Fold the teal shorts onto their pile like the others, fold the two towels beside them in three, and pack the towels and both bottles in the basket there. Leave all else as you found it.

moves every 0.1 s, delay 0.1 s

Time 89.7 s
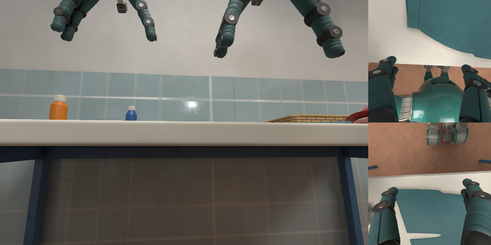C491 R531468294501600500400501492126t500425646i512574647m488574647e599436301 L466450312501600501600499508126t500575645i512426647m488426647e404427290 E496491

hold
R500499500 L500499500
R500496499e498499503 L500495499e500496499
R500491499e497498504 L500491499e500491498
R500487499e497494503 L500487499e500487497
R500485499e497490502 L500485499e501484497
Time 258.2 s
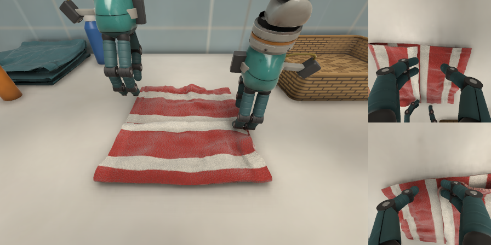C542 R530552318500599517487517402044t500469646i512530647m488530647e596475280 L472537325500600500503500600044t500531646i512470646m488470647e412470284 E500542

R502500508 L500495514
R502499509 L501497512
R501499509499499500500 L501498511
R500497508498498500500 L501499511
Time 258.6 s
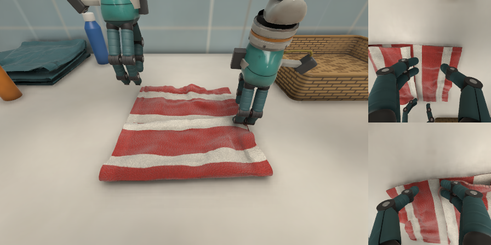C542 R530552321500599517487517402044t500469646i512530647m488530647e595475281 L472535331500600500503500600044t500531646i512470646m488470647e415469285 E500542

R500495508497497499500 L501500510
R500492508497497499500 L500500508
R500489508497498500500 L500500508
R499486508498498500500 L500500508
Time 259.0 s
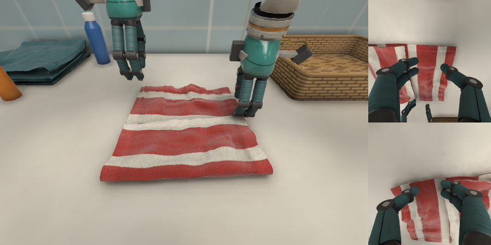C542 R530550324500599513491513401044t500469646i512530647m488530647e593474282 L472535335500600500503500600044t500531646i512470646m488470647e417469286 E500542

R499484508498497499500 L500500507
R499483507497497499500 L500500506
R499482507497497500500 L501500505
R499485505497498500500 L500500504
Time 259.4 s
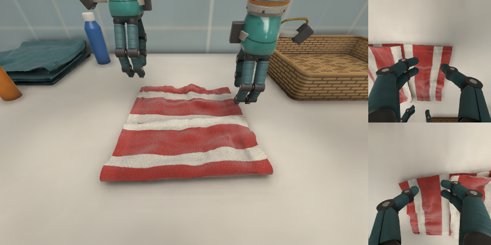C542 R530543328500600509495509401044t500469646i512530647m488530647e591470283 L472535338500600500503500600044t500531646i512470646m488470647e420469286 E500542

R499489504 L500500503
R500495502499499500500
hold
R500500500
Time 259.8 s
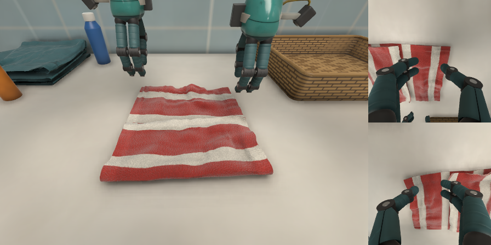C542 R530538329500600506498506400044t500469646i512530647m488530647e590468284 L472535339500600500503500600044t500531646i512470646m488470647e421469286 E500542

hold
B501500500
B508500500
B520500500
B526500500
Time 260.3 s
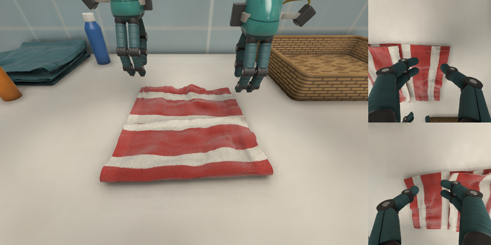C541 R530538330500600507497507400044t500469646i512530647m488530647e590468285 L472535339500600500503500600044t500531646i512470646m488470647e421469287 E500542

B520500500
hold
hold
hold
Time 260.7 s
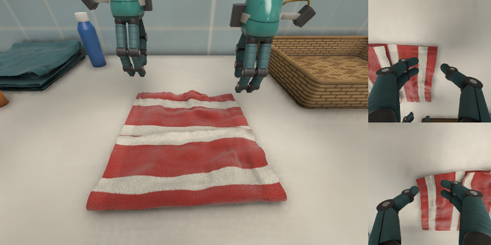C542 R530539329500600505497505400044t500469646i512530647m488530647e590468283 L472536339500600499503501600044t500531646i512470646m488470647e421469285 E500542

hold
R500503503 L500503503
hold
hold
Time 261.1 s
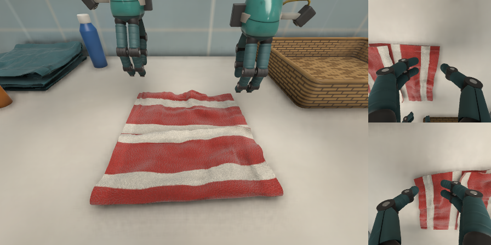C542 R530539329500600506497506400044t500469646i512530647m488530647e590468284 L472535339500600500503500600044t500531646i512470646m488470647e421469286 E500542

hold
hold
hold
R497501505t500501500i500499500m500499500 L500502502t500499500i500501500m500501500
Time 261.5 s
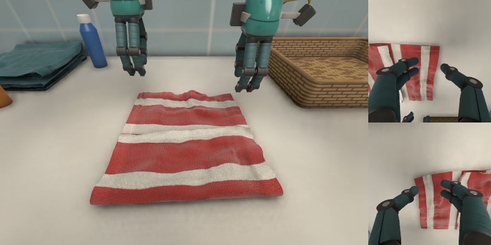C541 R530538329500600506497506400044t500469646i512530647m488530647e590468284 L472535339500600500503500600044t500531646i512470646m488470647e421469287 E500542

R494502510499499500500t500502500i500497500m500497500 L500505503t500497500i500503500m500503500
R491505515498499500500t500504499 L501510505t500496499
R490508518497499500500t500503500i500497500m500497500 L501513507t500497500i500503500m500503500
R490510517497499500500t500504499i500497499m500497499 L500515506t500496499i500503499m500503499
